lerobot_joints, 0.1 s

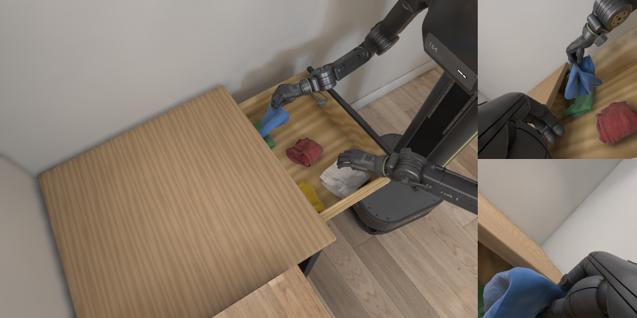R joints -7 20 -12 106 -34 -32 54, 535 -251 822, 62 -10 -78, 77 -12 62, 0, tips 12 34 106, 19 44 106, 3 42 106, -11 38 102, -23 40 92. L joints 30 53 -61 119 46 -29 6, 434 77 852, 20 -29 -94, -54 77 -35, 30, tips 13 -18 105, 17 -61 105, 3 -61 105, -11 -61 102, -23 -63 92. Torso joints 734. Base. Camera 873 429 1802, -11 -48 -87, -92 38 -9
{"right_j1.pos": -6.5, "right_j2.pos": 20.2, "right_j3.pos": -12.1, "right_j4.pos": 106.5, "right_j5.pos": -34.0, "right_j6.pos": -32.0, "right_j7.pos": 54.2, "right_grip.pos": 0, "right_thumb_x.pos": 12.3, "right_thumb_y.pos": 34.2, "right_thumb_z.pos": 105.8, "right_index_x.pos": 18.8, "right_index_y.pos": 43.7, "right_index_z.pos": 106.0, "right_middle_x.pos": 2.6, "right_middle_y.pos": 42.4, "right_middle_z.pos": 106.5, "right_ring_x.pos": -11.0, "right_ring_y.pos": 37.7, "right_ring_z.pos": 102.4, "right_little_x.pos": -22.9, "right_little_y.pos": 40.1, "right_little_z.pos": 91.7, "left_j1.pos": 29.5, "left_j2.pos": 53.3, "left_j3.pos": -60.7, "left_j4.pos": 118.9, "left_j5.pos": 46.0, "left_j6.pos": -28.8, "left_j7.pos": 5.6, "left_grip.pos": 37, "left_thumb_x.pos": 12.7, "left_thumb_y.pos": -18.2, "left_thumb_z.pos": 104.7, "left_index_x.pos": 17.5, "left_index_y.pos": -60.8, "left_index_z.pos": 105.2, "left_middle_x.pos": 3.3, "left_middle_y.pos": -60.5, "left_middle_z.pos": 105.1, "left_ring_x.pos": -10.9, "left_ring_y.pos": -60.7, "left_ring_z.pos": 102.4, "left_little_x.pos": -23.3, "left_little_y.pos": -62.9, "left_little_z.pos": 91.5, "t1.pos": 733.9, "forward.pos": 0.0, "left.pos": 0.0, "turn_left.pos": 0.0}

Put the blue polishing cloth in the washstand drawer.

{"right_j1.pos": -7.0, "right_j2.pos": 20.4, "right_j3.pos": -12.4, "right_j4.pos": 106.5, "right_j5.pos": -32.9, "right_j6.pos": -33.1, "right_j7.pos": 53.8, "right_grip.pos": 0, "right_thumb_x.pos": 18.0, "right_thumb_y.pos": 77.4, "right_thumb_z.pos": 80.4, "right_index_x.pos": 14.4, "right_index_y.pos": 18.8, "right_index_z.pos": 92.7, "right_middle_x.pos": 4.5, "right_middle_y.pos": 28.5, "right_middle_z.pos": 98.6, "right_ring_x.pos": -11.0, "right_ring_y.pos": 37.7, "right_ring_z.pos": 102.4, "right_little_x.pos": -22.8, "right_little_y.pos": 40.0, "right_little_z.pos": 91.7, "left_j1.pos": 29.5, "left_j2.pos": 53.3, "left_j3.pos": -60.7, "left_j4.pos": 118.9, "left_j5.pos": 46.0, "left_j6.pos": -28.8, "left_j7.pos": 5.6, "left_grip.pos": 38, "left_thumb_x.pos": 12.2, "left_thumb_y.pos": -18.7, "left_thumb_z.pos": 104.7, "left_index_x.pos": 17.5, "left_index_y.pos": -61.0, "left_index_z.pos": 105.2, "left_middle_x.pos": 3.4, "left_middle_y.pos": -61.2, "left_middle_z.pos": 105.1, "left_ring_x.pos": -10.8, "left_ring_y.pos": -59.9, "left_ring_z.pos": 102.3, "left_little_x.pos": -23.2, "left_little_y.pos": -63.2, "left_little_z.pos": 91.5, "t1.pos": 733.9, "forward.pos": 0.0, "left.pos": 0.0, "turn_left.pos": 0.0}
